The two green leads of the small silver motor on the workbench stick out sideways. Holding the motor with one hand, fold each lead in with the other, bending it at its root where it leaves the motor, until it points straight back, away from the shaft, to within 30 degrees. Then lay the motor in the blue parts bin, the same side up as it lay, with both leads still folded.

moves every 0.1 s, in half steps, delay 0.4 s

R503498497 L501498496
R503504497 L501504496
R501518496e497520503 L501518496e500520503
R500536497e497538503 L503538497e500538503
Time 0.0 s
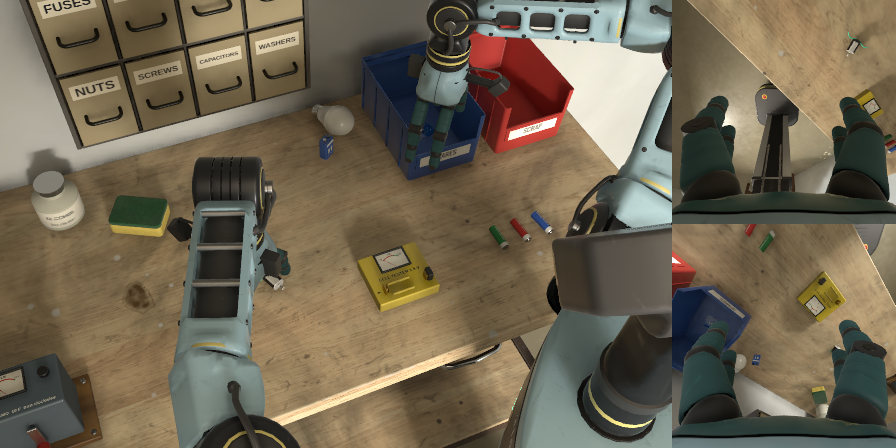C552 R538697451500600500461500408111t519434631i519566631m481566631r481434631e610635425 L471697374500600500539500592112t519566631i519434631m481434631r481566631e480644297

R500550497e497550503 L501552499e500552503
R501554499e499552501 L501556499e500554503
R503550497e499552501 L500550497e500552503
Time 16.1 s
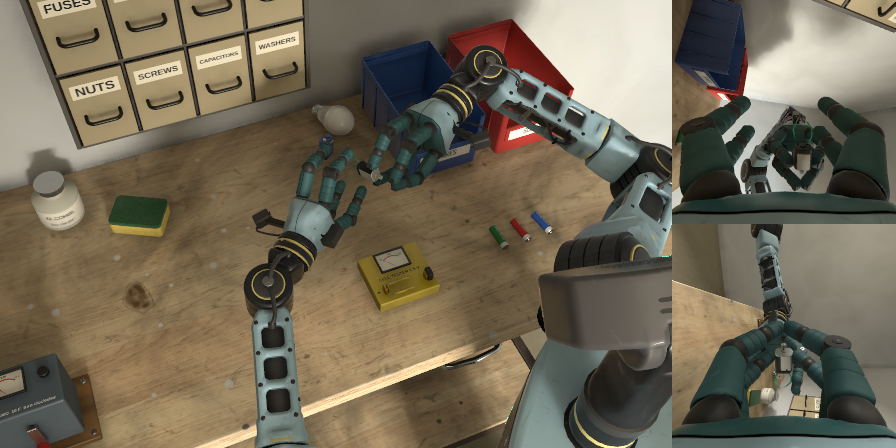C552 R517691422436520426474404498000t519494630i519507630m481517631r481482631e618704429 L502701432546487588475403499069t519543631i519457631m481457631r481543631e491716308

L473478435
L485484454
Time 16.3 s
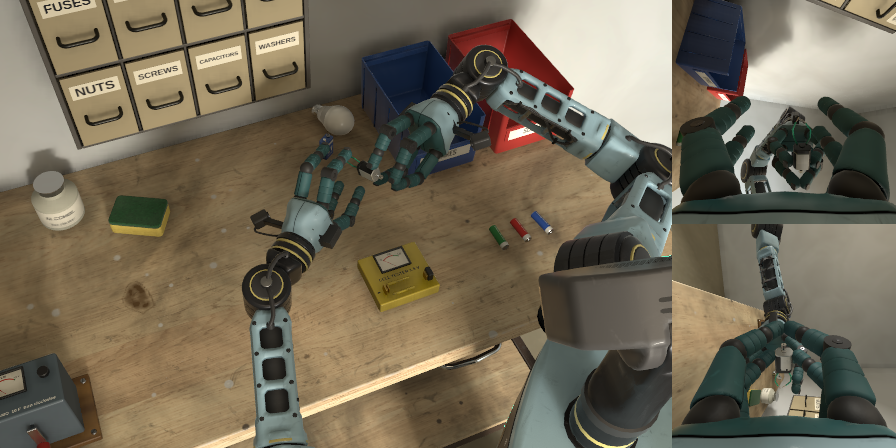C552 R517691422436520426474404498000t519494630i519507630m481517631r481482631e618704429 L501701432545487588475403499069t519543631i519457631m481457631r481543631e491716308

hold
hold
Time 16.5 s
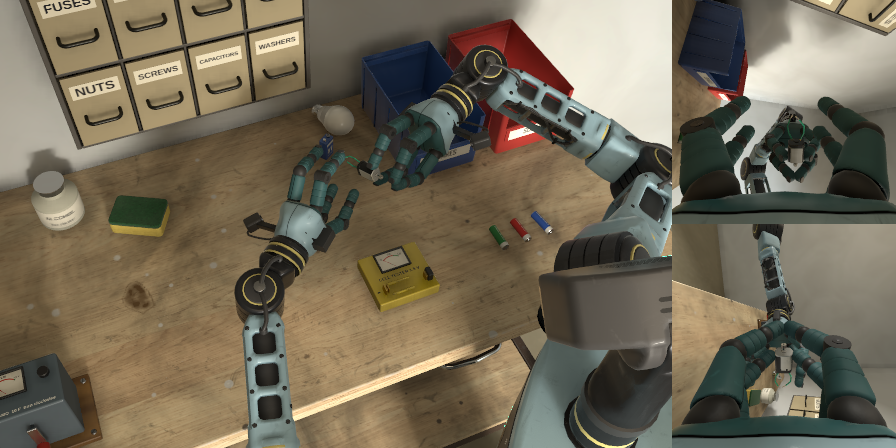C552 R517691422436520426474404498000t519494630i519507630m481517631r481482631e618704429 L498700429545487588475403499069t519543631i519457631m481457631r481543631e488716305

hold
hold
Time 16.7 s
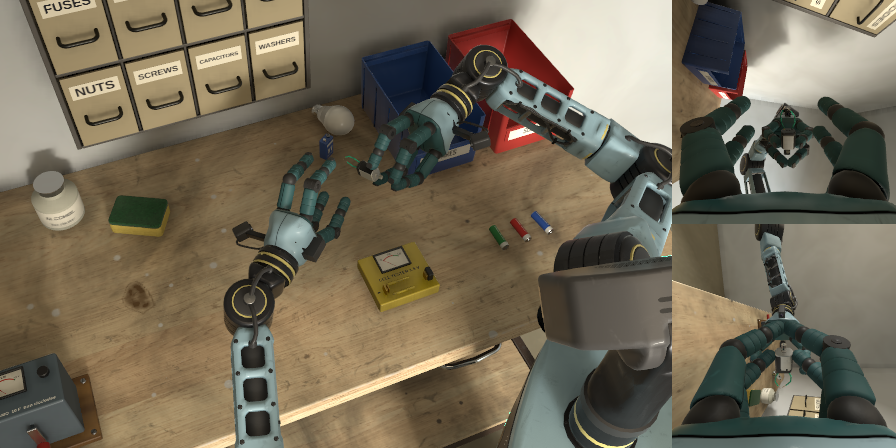C552 R517691422436520426474404498000t519494630i519507631m481517631r481482631e618704429 L495698423545488588475403499069t519543631i519457631m481457631r481543631e484717300

hold
hold
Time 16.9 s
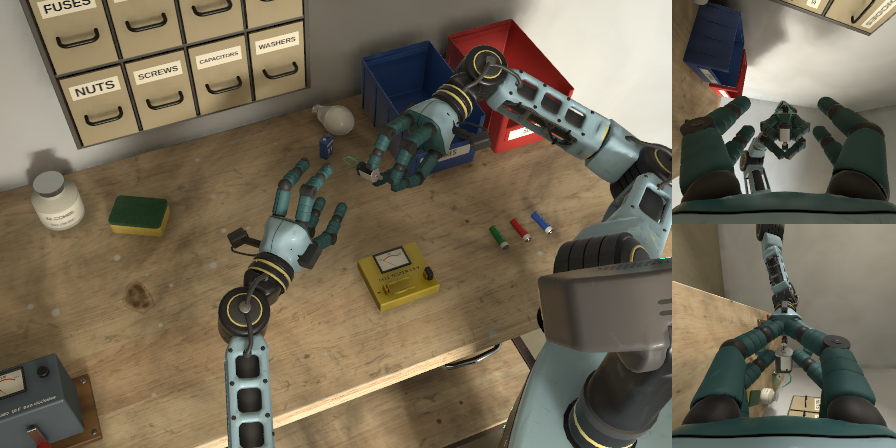C552 R517691422436520426474404497000t519494630i519507631m481517631r481482631e618704429 L494697421545487588475403499069t519543631i519457631m481457631r481543631e483717297

L501498496
L501498496
